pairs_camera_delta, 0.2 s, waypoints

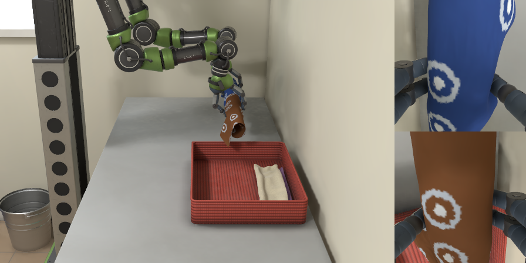R 137 -83 1843, 44 83 33, 90 -41 -16, 51, tips 0 -34 145, 12 35 147, -12 34 146. L 146 -178 2127, 39 86 34, -92 36 14, 53, tips 0 34 145, 12 -36 147, -12 -36 147. Base. Camera 1587, 0 -93 -37

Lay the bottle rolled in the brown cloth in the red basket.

R: position x=+0 y=-2 z=+0 grip=-15 thumb thumb_x=+0 thumb_y=+21 thumb_z=-6 index index_x=+0 index_y=-18 index_z=-4 middle middle_x=+0 middle_y=-17 middle_z=-4 | L: position x=+0 y=-1 z=+0 rotation rx=-0.1 ry=+0.0 rz=+0.0 grip=-15 thumb thumb_x=+0 thumb_y=-21 thumb_z=-6 index index_x=+0 index_y=+19 index_z=-3 middle middle_x=+0 middle_y=+19 middle_z=-3 | base forward=+0 left=-2 turn_left=+0.1
